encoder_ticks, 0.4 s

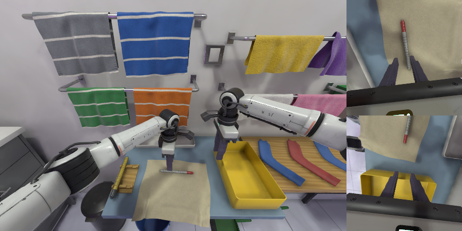R joints 87 32 -87 75 -93 91 -45, 554 -196 134, -1 0 -100, 100 -2 -1, 36. L joints 71 1 -72 52 -116 91 -47, 562 14 50, 1 0 -100, -100 8 -1, 36. Torso joints 381. Base. Head 0 32. Camera 160 0 572, 85 0 -53, 0 -100 0
3036,2410,1057,2904,993,3081,1531,36,2856,2056,1227,2639,731,3083,1517,36,381,0,0,2048,2047,2411

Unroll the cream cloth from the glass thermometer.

3003,2343,1044,2831,969,3041,1541,36,2865,2106,1232,2625,745,3075,1455,36,381,0,0,2048,2048,2411
